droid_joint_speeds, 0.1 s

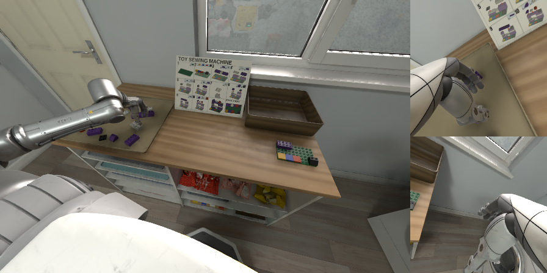R joints 36 124 -37 117 -84 48 -141, 463 -470 248, 0 0 -100, 97 -26 0, 104, tips 9 -10 133, 25 112 135, 7 113 135, -11 113 131. L joints -17 79 9 131 47 -70 61, 476 532 86, 1 -1 -100, -93 -37 -1, 41, tips 14 -22 134, 26 -79 135, 6 -79 135, -11 -43 71. Torso joints 636. Base. Head 24 48. Camera 124 32 533, 61 27 -74, 41 -91 0

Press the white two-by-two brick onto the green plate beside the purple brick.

[0.00, 0.00, 0.00, 0.00, 0.00, 0.00, 0.00, 0.00, 0.000, 0.000, 0.000, 0.000, 0.000, 0.000, 0.000, 0.000, 0.000, 0.000, 0.000, 0.000, -0.63, -0.23, 0.78, -0.30, 0.29, 0.24, -0.65, 0.60, 0.000, 0.000, 0.000, 0.000, 0.000, 0.000, 0.000, 0.000, 0.000, 0.000, 0.000, 0.000, 0.000, 0.000, 0.000, 0.00, 0.00, 0.00]
